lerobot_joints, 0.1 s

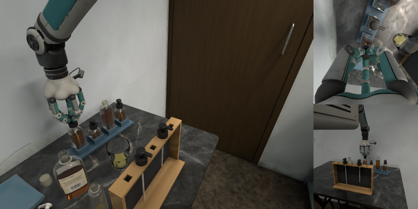R joints -12 79 47 0 55 -137, 755 145 168, 0 0 -100, -85 53 0, 16, tips 0 -16 146, 15 -5 146, 9 13 145, -9 13 146, -15 -4 146. Torso joints 863. Base. Camera 221 346 518, 53 -67 -53, -78 -62 0
{"j1.pos": -11.7, "j2.pos": 78.6, "j3.pos": 46.5, "j4.pos": 0.2, "j5.pos": 54.6, "j6.pos": -136.8, "grip.pos": 10, "thumb_x.pos": 0.0, "thumb_y.pos": -15.6, "thumb_z.pos": 145.9, "index_x.pos": 15.3, "index_y.pos": -4.6, "index_z.pos": 146.0, "middle_x.pos": 9.1, "middle_y.pos": 13.1, "middle_z.pos": 145.5, "ring_x.pos": -9.4, "ring_y.pos": 13.2, "ring_z.pos": 145.7, "little_x.pos": -15.1, "little_y.pos": -3.9, "little_z.pos": 145.9, "t1.pos": 863.2, "forward.pos": 0.0, "left.pos": 0.0, "turn_left.pos": 0.0}

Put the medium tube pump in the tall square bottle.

{"j1.pos": -11.7, "j2.pos": 78.5, "j3.pos": 46.7, "j4.pos": 0.1, "j5.pos": 54.6, "j6.pos": -119.2, "grip.pos": 1, "thumb_x.pos": 1.0, "thumb_y.pos": -5.6, "thumb_z.pos": 139.9, "index_x.pos": 4.3, "index_y.pos": 3.4, "index_z.pos": 139.0, "middle_x.pos": -1.9, "middle_y.pos": -2.9, "middle_z.pos": 133.5, "ring_x.pos": -1.4, "ring_y.pos": 6.2, "ring_z.pos": 139.7, "little_x.pos": 0.9, "little_y.pos": -2.9, "little_z.pos": 136.9, "t1.pos": 863.1, "forward.pos": 0.0, "left.pos": 0.0, "turn_left.pos": 0.0}
